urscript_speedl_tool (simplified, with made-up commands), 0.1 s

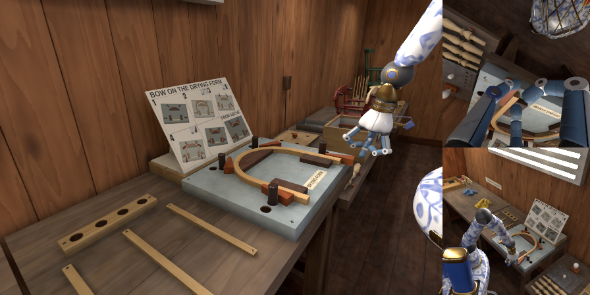R 436 331 709, -15 98 12, -65 0 -76, 9, tips 0 0 147, 16 10 108, -17 9 108. Base. Camera 414, -2 37 93, 100 6 0

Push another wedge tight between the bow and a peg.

speedl(in_tool([0.000, 0.000, 0.000, 0.00, 0.00, 0.00]), a=5)
rq_move(238)
set_thumb([0.000, 0.000, 0.000])
set_index([0.000, 0.000, 0.000])
set_middle([0.000, 0.000, 0.000])
set_base([0.000, 0.000, 0.00])
